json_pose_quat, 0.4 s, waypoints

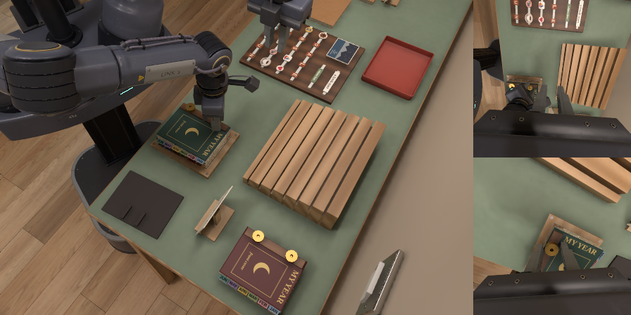R 344 213 878, 0 0 -100, 82 -57 0, 32. L 382 346 1089, 0 0 -100, 91 41 0, 18. Base. Camera 827 -42 1654, -41 26 -87, 56 83 -1
{"right": {"position": [0.344, 0.213, 0.878], "rotation": [0.001, 0.887, 0.462, 0.001], "gripper": 0.032}, "left": {"position": [0.382, 0.346, 1.089], "rotation": [0.001, 0.543, 0.839, 0.003], "gripper": 0.018}, "base": [0.000, 0.000, 0.000]}

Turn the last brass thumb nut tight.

{"right": {"rotation": [0.002, 0.858, 0.513, 0.000], "gripper": 0.000}, "left": {"position": [0.382, 0.346, 1.090]}}
